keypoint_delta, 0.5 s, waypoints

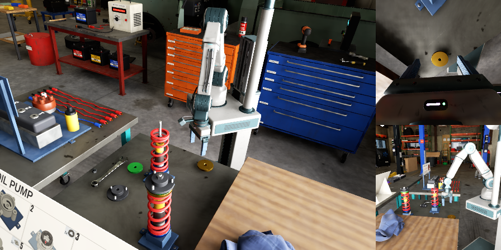R 95 719 994, 0 100 0, -44 0 90, 96. Base. Camera 868, 4 52 85, 100 -7 0

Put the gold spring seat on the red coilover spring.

R552596526497501499506500503 B500500500
